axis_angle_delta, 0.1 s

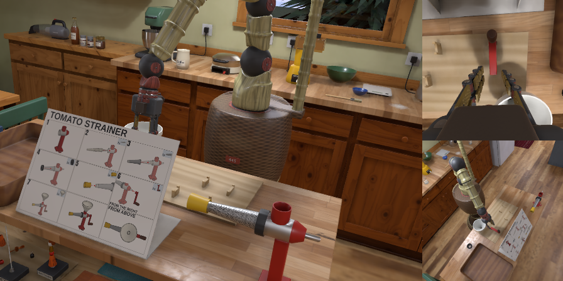R 511 -239 97, 18 0 -98, -2 -100 -1, 45. Base. Camera 1537 370 641, -87 -31 -39, -37 93 9

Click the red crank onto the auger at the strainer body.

position: 0.0 0.0 -0.7; rotation: -0.53 0.48 0.70 0.7
base: 0.0 0.0 0.0
